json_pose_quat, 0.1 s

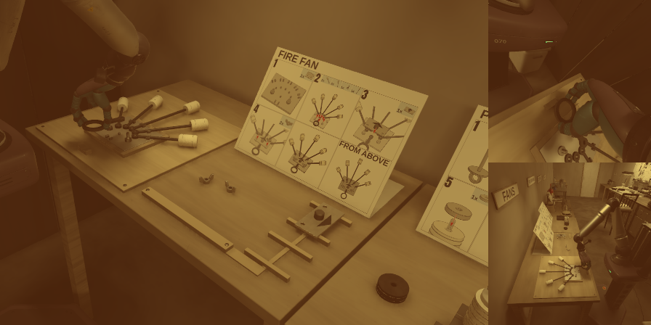R 342 17 86, -1 0 -100, -44 90 1, 51, tips 15 12 124, 24 78 125, 6 77 125, -10 43 56, -22 42 51. Base. Camera -189 -896 612, 67 52 -53, 65 -76 7
{"arm": {"position": [0.342, 0.017, 0.086], "rotation": [0.003, 0.228, -0.974, -0.003], "gripper": 0.051, "thumb": [0.015, 0.012, 0.124], "index": [0.024, 0.078, 0.125], "middle": [0.006, 0.077, 0.125], "ring": [-0.010, 0.043, 0.056], "little": [-0.022, 0.042, 0.051]}, "base": [0.000, 0.000, 0.000]}

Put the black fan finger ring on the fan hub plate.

{"arm": {"position": [0.341, 0.025, 0.053], "rotation": [0.003, 0.246, -0.969, -0.002], "gripper": 0.035, "thumb": [0.015, 0.028, 0.122], "index": [0.023, 0.070, 0.124], "middle": [0.006, 0.068, 0.123], "little": [-0.021, 0.042, 0.051]}}
